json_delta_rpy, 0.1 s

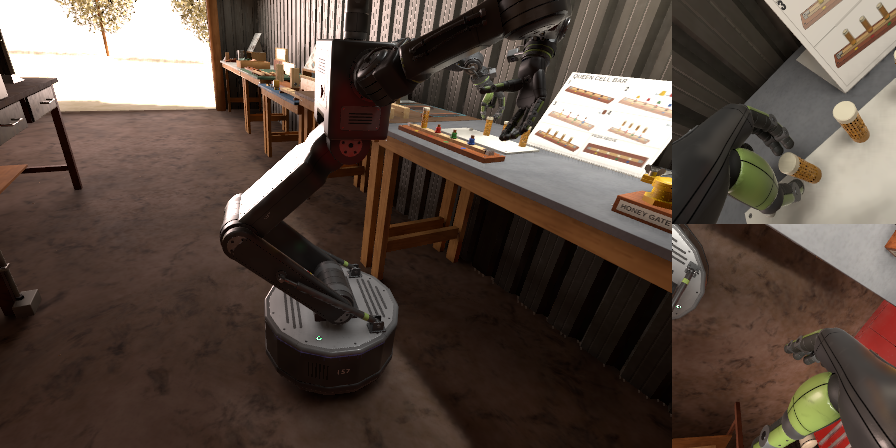R 288 -307 1011, -87 -17 -47, 50 -30 -81, 96, tips 15 -12 123, 21 106 124, 4 106 125, -13 107 122, -28 104 102. L 671 269 907, 5 1 -100, -100 -3 -5, 36, tips 15 -21 124, 24 -72 125, 7 -72 125, -10 -40 65, -21 -39 59. Base. Camera -233 -1052 1132, 19 87 -45, 98 -19 5

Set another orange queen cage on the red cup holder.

{}
